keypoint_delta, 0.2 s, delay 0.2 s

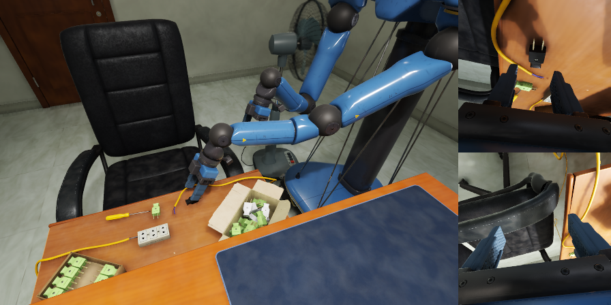R 75 551 770, -32 91 -26, 36 -13 -92, 94. L -128 606 523, -46 86 -21, 42 0 -91, 50. Camera 660, -1 64 76, 100 1 0

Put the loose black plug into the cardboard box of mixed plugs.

R500500500 L497531505508501500503501480
